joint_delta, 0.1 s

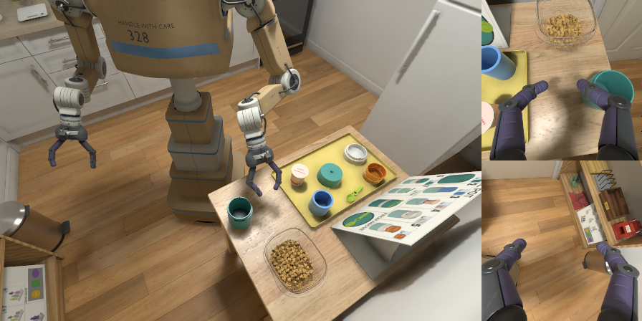R joints -15 20 -7 125 3 -72 88, 380 -339 137, 61 -13 -78, 19 -93 31, 106, tips 0 -62 146, 0 61 147. L joints 6 30 -34 111 43 -77 116, 439 366 141, 59 29 -75, 47 -88 3, 42, tips 0 31 146, 0 -28 146. Torso joints 581. Base. Camera 797 317 805, -58 -6 -82, -8 100 -2

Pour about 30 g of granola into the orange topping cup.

R499500500500500501500499t500500499i500500500 L583480441412604493622506t500502501i500496501 B500500500
